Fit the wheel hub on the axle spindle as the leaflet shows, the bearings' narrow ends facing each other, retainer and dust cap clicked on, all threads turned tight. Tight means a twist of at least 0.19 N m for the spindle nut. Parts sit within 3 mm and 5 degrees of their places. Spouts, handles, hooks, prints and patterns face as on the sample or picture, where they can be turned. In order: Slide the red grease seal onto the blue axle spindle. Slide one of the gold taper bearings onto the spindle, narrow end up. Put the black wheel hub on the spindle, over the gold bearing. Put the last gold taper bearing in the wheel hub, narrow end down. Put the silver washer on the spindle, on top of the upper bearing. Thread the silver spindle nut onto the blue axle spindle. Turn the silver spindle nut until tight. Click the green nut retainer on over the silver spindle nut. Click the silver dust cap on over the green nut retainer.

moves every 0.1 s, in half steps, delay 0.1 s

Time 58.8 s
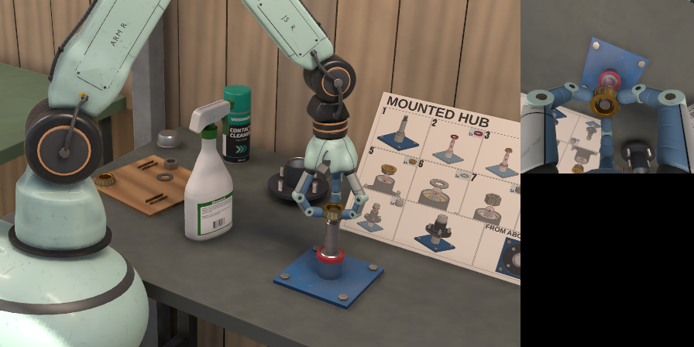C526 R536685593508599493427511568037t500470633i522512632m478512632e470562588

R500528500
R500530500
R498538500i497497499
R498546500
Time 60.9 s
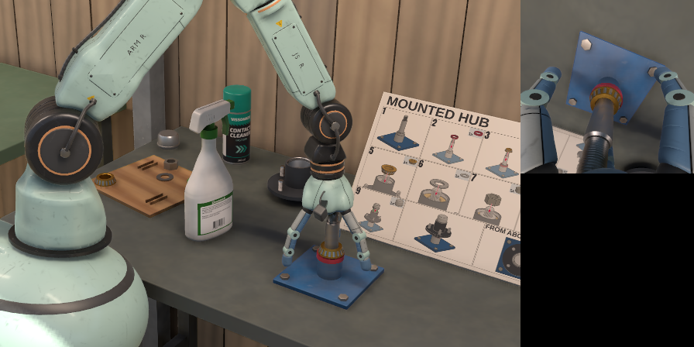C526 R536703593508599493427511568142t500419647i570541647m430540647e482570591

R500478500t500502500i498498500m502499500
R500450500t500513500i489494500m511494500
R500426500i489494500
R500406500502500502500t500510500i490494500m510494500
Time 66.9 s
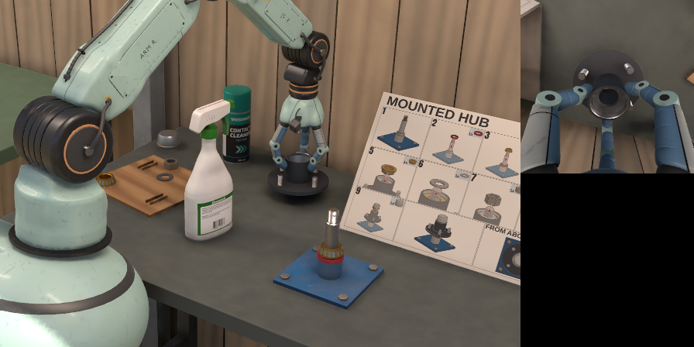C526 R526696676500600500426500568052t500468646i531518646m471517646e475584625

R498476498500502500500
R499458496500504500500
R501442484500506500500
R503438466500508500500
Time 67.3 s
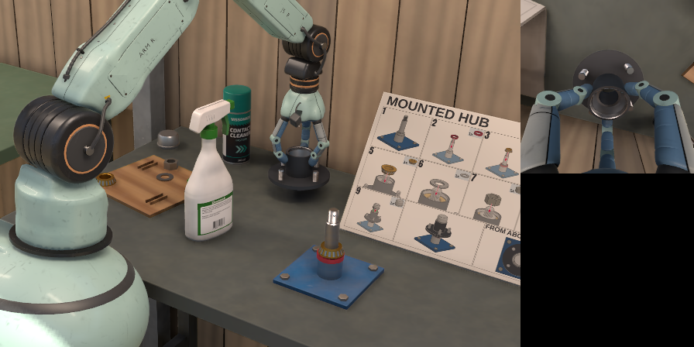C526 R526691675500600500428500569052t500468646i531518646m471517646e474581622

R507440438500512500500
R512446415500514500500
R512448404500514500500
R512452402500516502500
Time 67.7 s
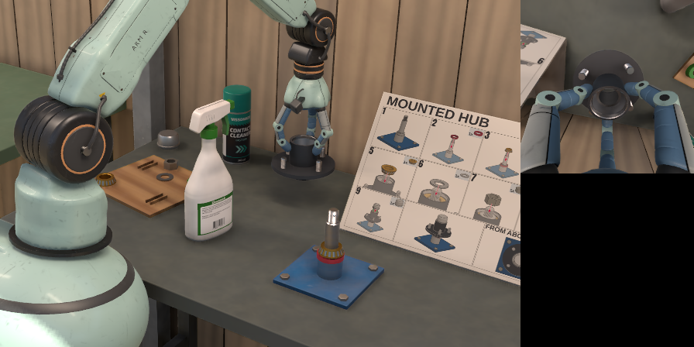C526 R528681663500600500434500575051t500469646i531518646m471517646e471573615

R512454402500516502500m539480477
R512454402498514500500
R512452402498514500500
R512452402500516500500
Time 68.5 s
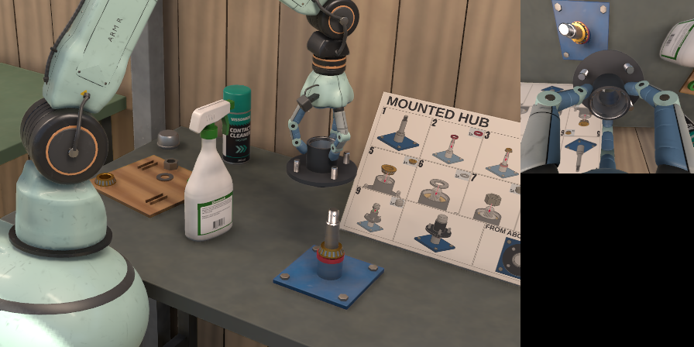C526 R534663617500600501454500589051t500469646i531518646m471518646e461558591

R512456404500514500500
R512462415500514500500
R509478430498512500500
R506496450498508500500
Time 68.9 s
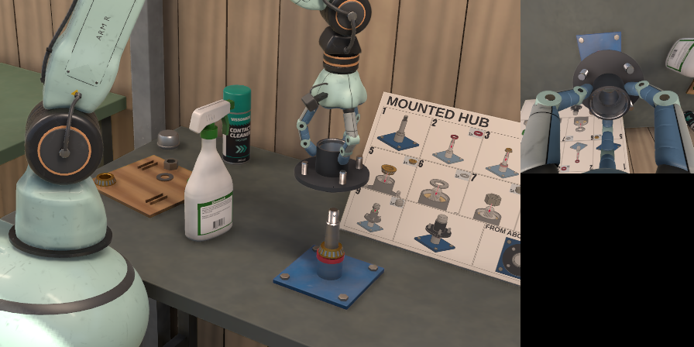C526 R537655597500600501464499593051t500469646i531518646m471517646e459556585

R503514474498506500500
R502520492
R498512502500502500500
R498498502
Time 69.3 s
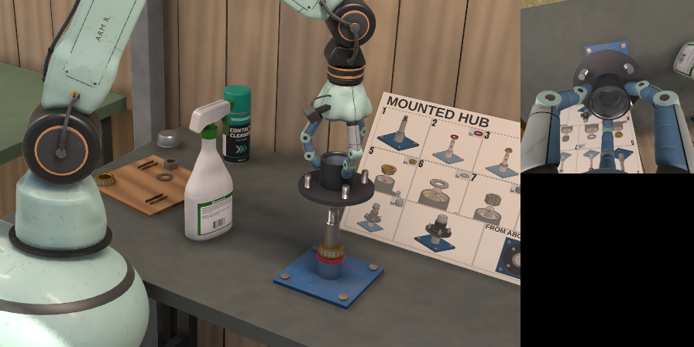C526 R537660592500600500467500594051t500469646i531518646m471518646e461556584

hold
hold
hold
R500504502t500530486i460479476
R500520502
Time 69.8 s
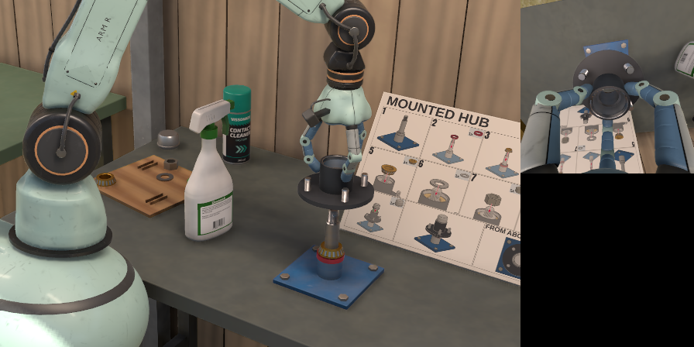C526 R537660592500600500468500595051t500469646i531518646m471518646e461557584

R498532502
R498536500
R498546500
R498554500
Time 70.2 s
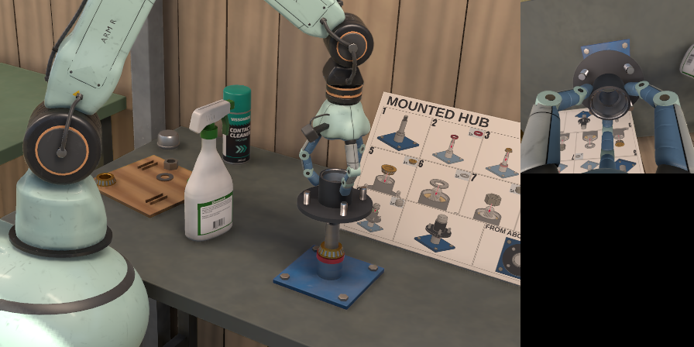C526 R537670592500600500468500595052t500469646i531518646m471518646e467559585

R498554500
R498546500
R498534500
R498522500
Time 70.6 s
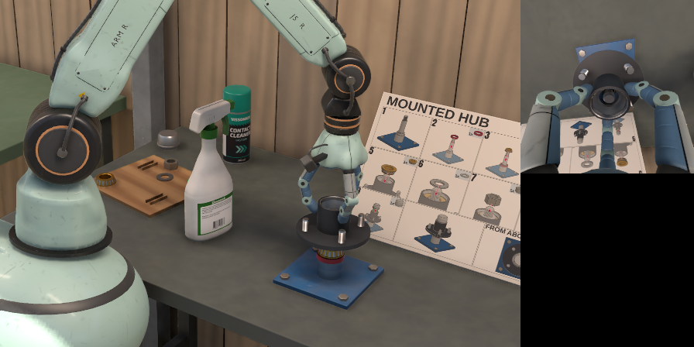C526 R537682592500600500468500595052t500469646i531518646m471517646e472562586

R498516500
R498514500
R498514500
R498522500
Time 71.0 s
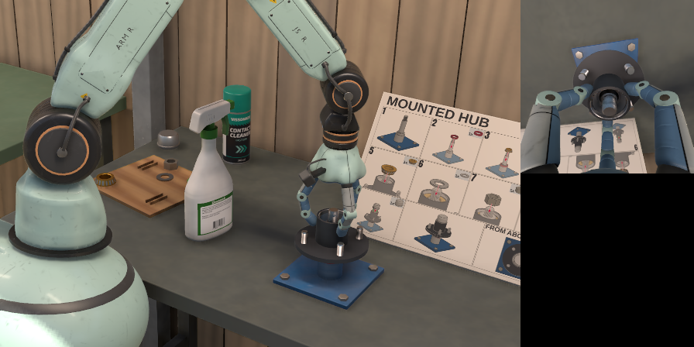C526 R537688592500600500468500595051t500469646i531519646m471518646e475565587

R500518502
R500514502t500530486i462477478m538477477
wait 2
R500512500t500516494i479488492m521488491
R500502500t500501500i499500500m500500501
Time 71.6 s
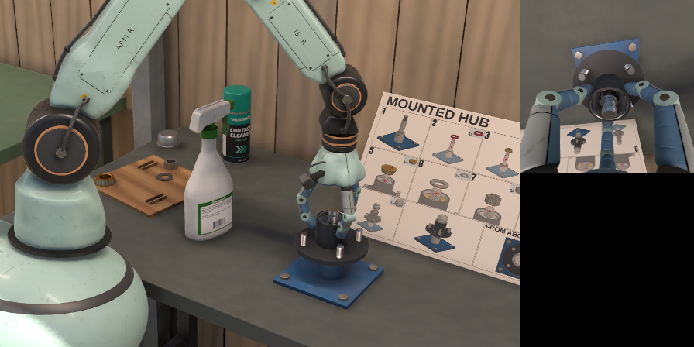C526 R537689592501600500468500595051t500469646i531518646m471517646e476565587

Rt500498500i501501500m498501500
R500500500t500496500i503502500m497502500
R500480502t500493500i504502500m496502500
R500456502t500492500i504503500m496502500
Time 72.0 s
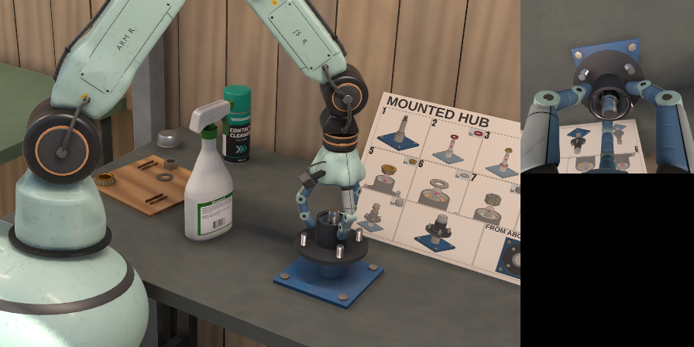C526 R537688592500600500468500595057t500466646i534520646m468519646e476565587

R498434500500496500500t500495500i503502500
R498428502500492502500i499500500
R493444523500492502500
R485472550502492500500
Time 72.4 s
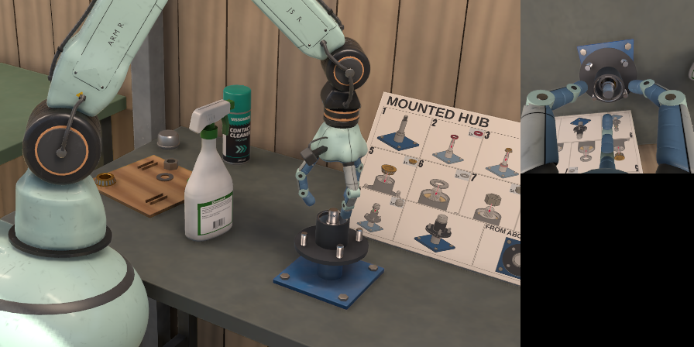C526 R537674593500600500464500593067t500459646i537522646m465521646e467560586

R478490577502490500500
R472502594502488502500
R468508602502486502500
R468512602502486500500
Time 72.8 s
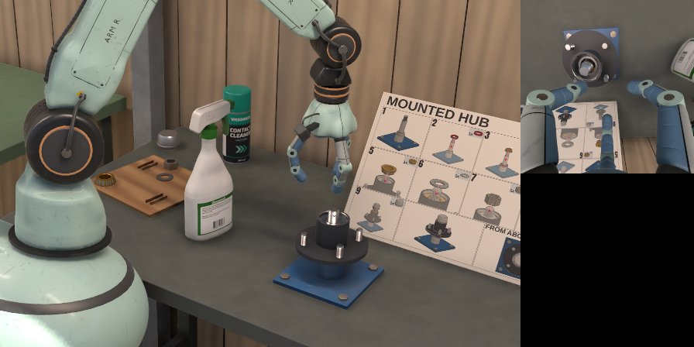C526 R533672608500600501458499591066t500459646i536521646m464521646e464559590

R468514602502486500500t500500501
R469514600504486501500
R466514601504488501500
R463514596502488500500
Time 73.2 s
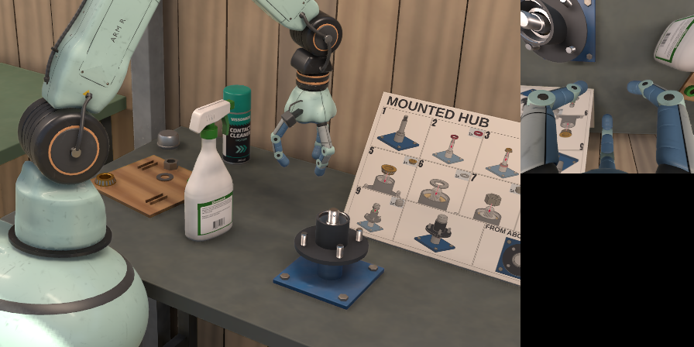C526 R525675633499600502447498585066t500459647i535521646m464521646e463562600

R459514598502486500500
R457514595504486503500
R453514594504486503500
R448516589502488500500
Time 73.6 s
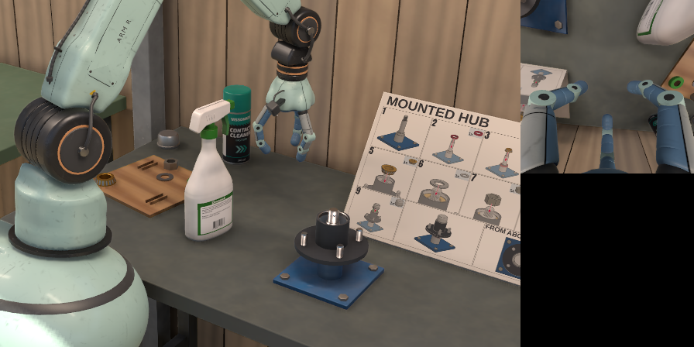C526 R517678653498600502440497580066t500459647i535521646m464521646e463564607

R441514586502488500500
R434514580504486503500
R424516570504486503500
R416518560502488500500
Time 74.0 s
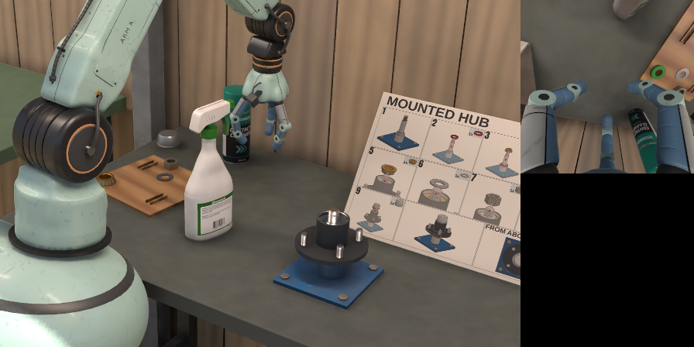C526 R504681672497600503432496573066t500459647i535521646m464521646e460568616

R409518546502488500500
R403518533504486503500
R399518524504486503500
R396518517502486502500
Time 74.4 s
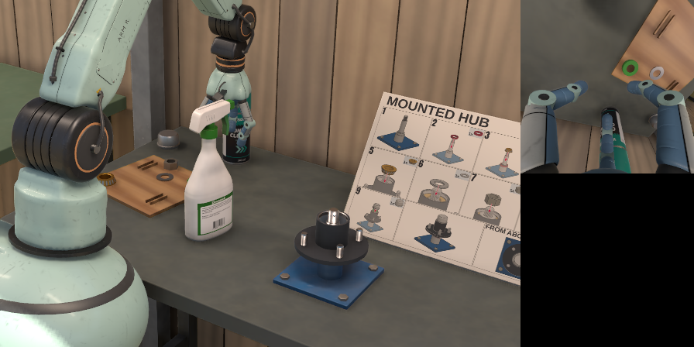C526 R484685682496600504425495566066t500459647i535521646m464521646e454568621

R396518511502486502500
R396518507502486502500
R395518502502488502500
R396518498502488502500
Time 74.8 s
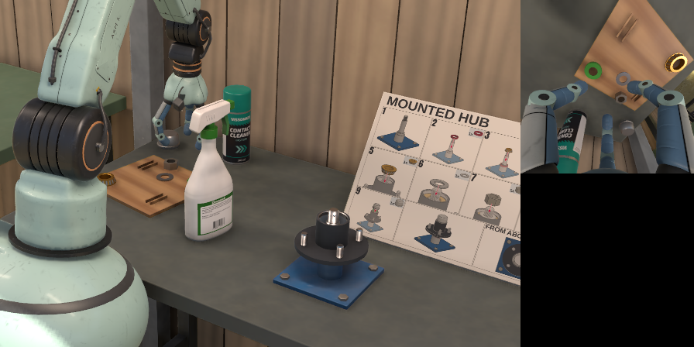C526 R458690686495600504418493557066t500459647i535521646m464521646e443567623

R394520498500486502500
R396520498500486502500
R398522499502486502500
R398524497501486504500
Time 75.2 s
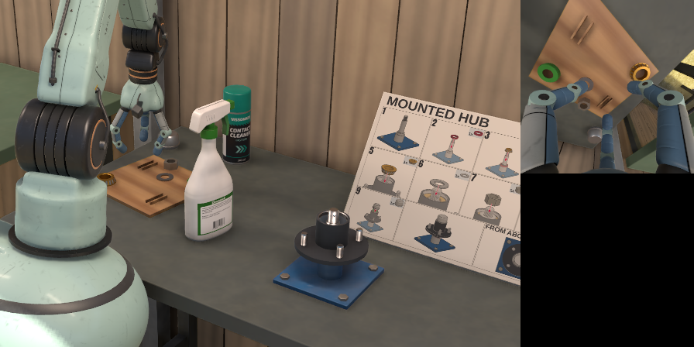C526 R434694686494600504413493548066t500459647i535521646m464521646e435567626

R409528497501488504500
R425530498502490502500
R457534499500492502500
R488536499500496502500
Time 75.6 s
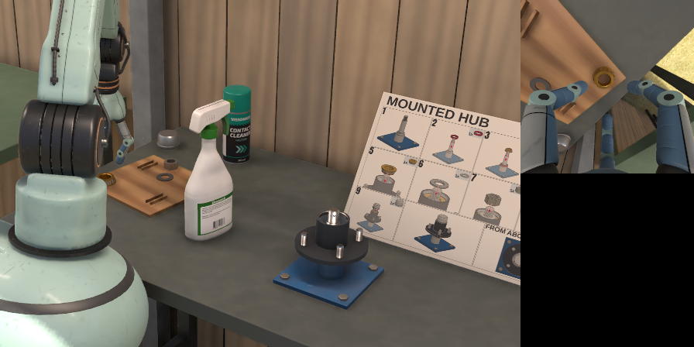C526 R416700685492600504409491540066t500459647i535521646m464521646e428570631

R500524500
R502508500
hold
hold
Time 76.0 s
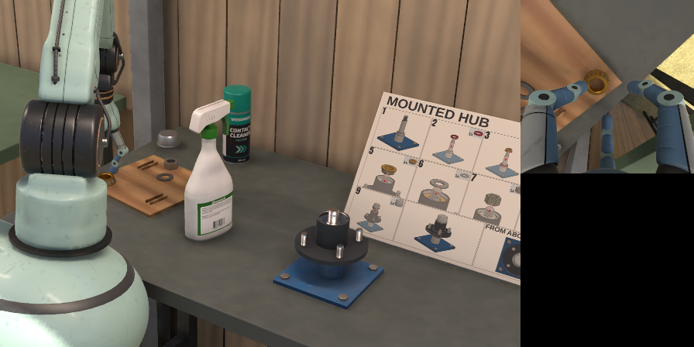C526 R416705685491600504409490540066t500459647i535521646m464521646e428572633

R500502500t500506500i496497500m505497500
Rt500512500i490494500m510494500
R500504498t500512500m510494500
R498504498t500513500i490494500m510494500
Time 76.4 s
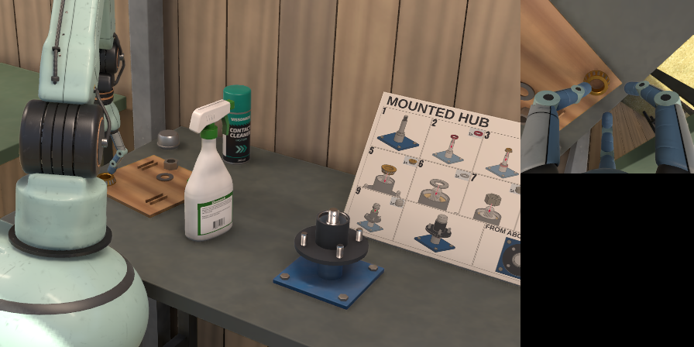C526 R416705685491600504409490540052t500467647i530518646m470517647e428572633

R498506498t500512500i490494500m510494500
R500506500t500506500i490494500m510494500
R500506500t500505500i496498500m504497500
R500504500i496498500m504498500
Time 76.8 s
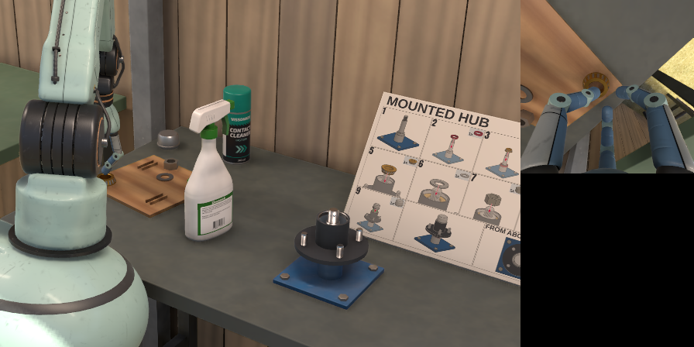C526 R415706685491600504409490540025t500480647i518511646m482510647e428573634

R500504500t500505498i496497498m505497498
R500504500t500501500i498499500m502499500
R500504500
hold
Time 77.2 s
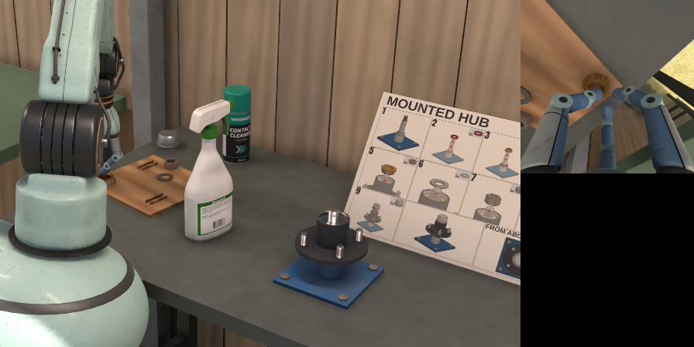C526 R415707685491600504409490540019t500483646i516509646m485509646e428573634

hold
hold
R502506500
R502512500
R500514500
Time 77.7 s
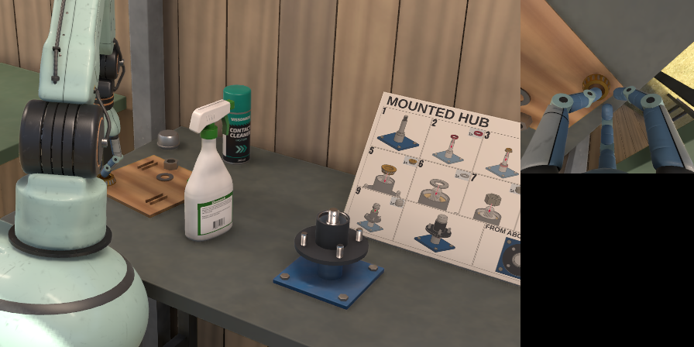C526 R416708685491600504409490540021t500482647i516510646m484509647e428574635

R500514500
R500510500
R500506502
R500504500
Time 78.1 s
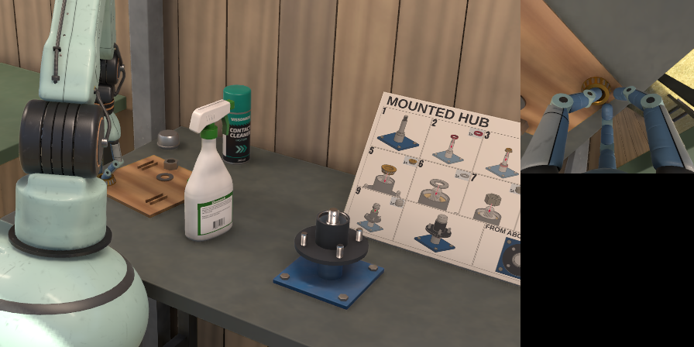C526 R416711685491600504409490540021t500482647i516510646m484509647e428575636

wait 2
Rt500499500
Rt500505500i496497500m504498500
hold
Rt500505500i496497500m505497500
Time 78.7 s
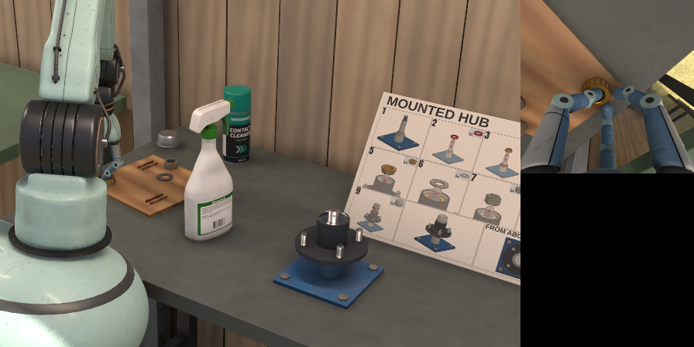C526 R416711685491600504409490540015t500486647i514508647m487508647e428576637

Rt500505500i496498500m505497500
Rt500505500i496498500m505497500
Rt500500499i496498500m500500499
Rt500503498i497498498m504497497
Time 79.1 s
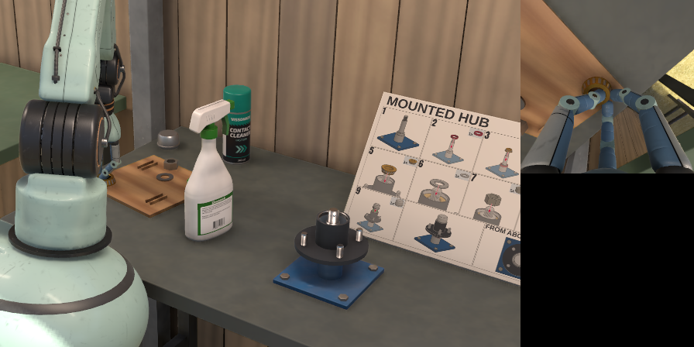C526 R416711685491600504409490540008t500489648i511507647m490507648e428576637

Rt500508496i492495495m510493494
Rt500514493i487492491m515491491
Rt500515492i487491491m514490491
Ri489490492
Rm511489492
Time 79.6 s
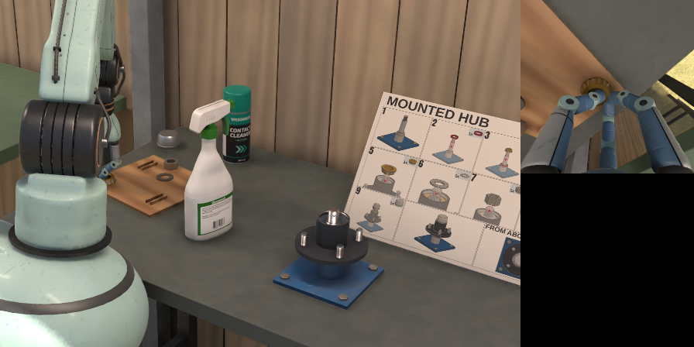C526 R416711685491600504409490540002t500489646i505506644m495506645e428576637

Rt500514493i493489494m507488494
hold
hold
Rm506487493
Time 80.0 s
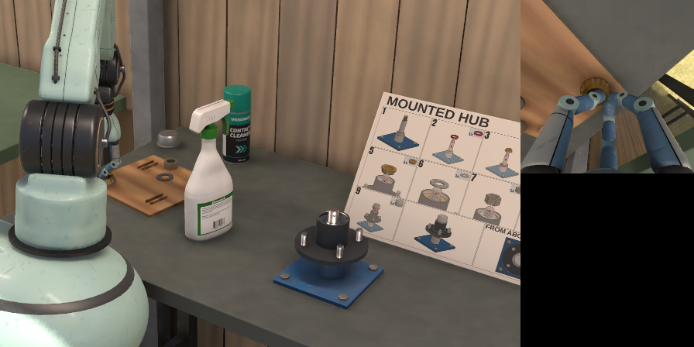C526 R416711685491600504409490540001t500489647i505506644m496506645e428576637

hold
Rt500515492i494489494m505487494
hold
Ri495489495
R500498500
R500496500i496488494m504487494
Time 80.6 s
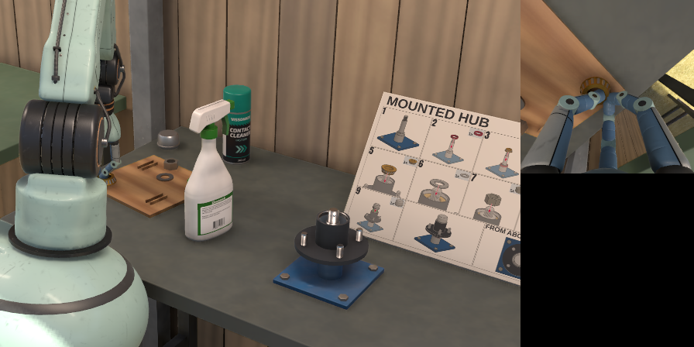C526 R416711685491600504409490540001t500489647i505505644m496506645e428576637

R500492500
R500490500
Rt500516491i497489495m503487495
hold
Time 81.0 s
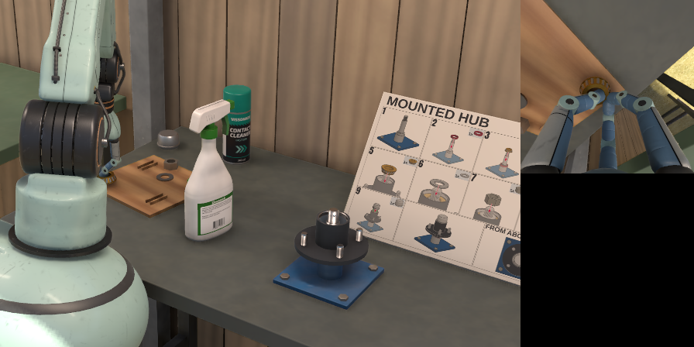C526 R416710685491600504409490540001t500488647i505505644m496505645e428575636

R500500502
hold
R500496500t500517491i498488496m502487495
R506482499
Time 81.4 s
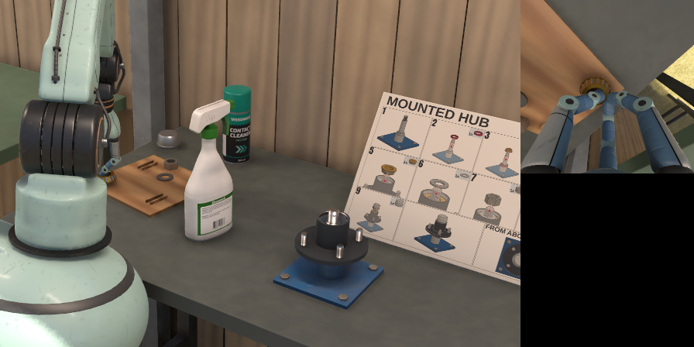C526 R416709685491600504409490540001t500488647i505505644m496505645e428575636

R515468499
R539470498
R564478497
R580486497
